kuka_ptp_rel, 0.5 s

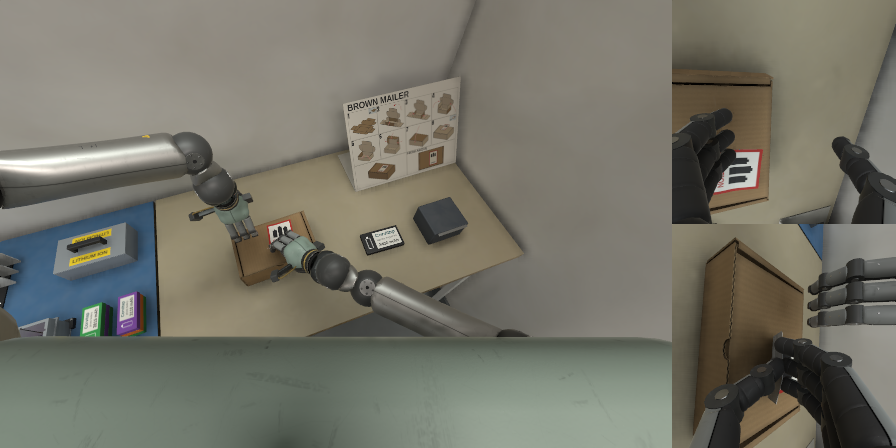R joints 11 17 -63 100 0 -36 32, 447 154 123, 52 64 -57, 49 32 81, 0, tips 0 -7 144, 23 0 146, 0 3 147, -23 1 145. L joints 76 48 -102 104 -65 -31 -16, 526 271 148, 27 10 -96, 89 35 28, 99, tips 0 59 145, 23 -59 146, 0 -58 147, -23 -58 146. Torso joints 902. Base. Head 0 60. Camera 121 2 812, 50 0 -87, 0 -100 0

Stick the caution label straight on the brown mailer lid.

R: PTP_REL {A1 -0.06, A2 1.22, A3 0.79, A4 0.72, A5 -1.12, A6 0.40, A7 0.77}
L: GRIP(99.8)
